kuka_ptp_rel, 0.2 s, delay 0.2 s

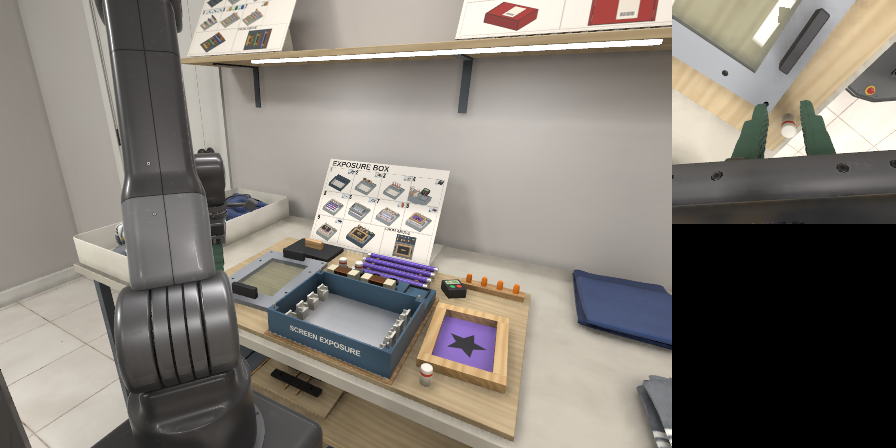R joints -52 34 100 -1 46 97, 375 291 904, 1 -1 -100, -71 -70 0, 29. Torso joints 449. Base. Camera -158 -326 1286, 82 46 -34, 49 -87 0

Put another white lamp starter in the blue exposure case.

PTP_REL {A1 -1.80, A2 1.32, A3 0.29, A4 0.02, A5 -1.63, A6 1.79}
